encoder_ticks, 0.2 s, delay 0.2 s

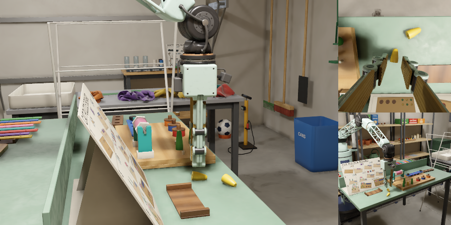R joints -5 65 59 0 56 -167, 1046 82 72, -1 0 -100, -14 -99 0, 37. Torso joints 229. Base. Camera 793 -897 396, 18 96 -20, 98 -18 -2
1995,2790,2720,2047,2688,145,37,229,0,0,2048

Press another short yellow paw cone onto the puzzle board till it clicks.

1996,2814,2726,2047,2652,145,37,229,0,0,2048
